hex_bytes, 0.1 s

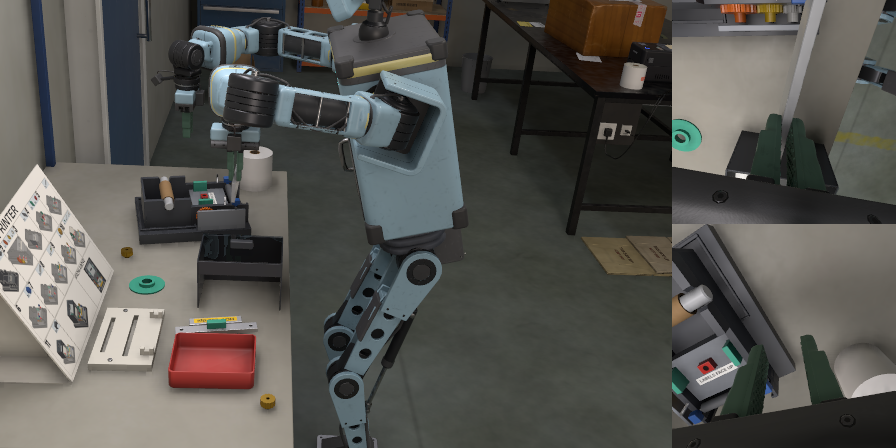R -350 758 2074, 0 100 1, -1 -1 100, 30. L -187 750 1770, 0 100 -1, 100 0 2, 7. Base. Camera 959, 3 44 90, 100 -7 0

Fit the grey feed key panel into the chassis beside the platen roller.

800800800800800800BA9928877805800800800FFF800800800
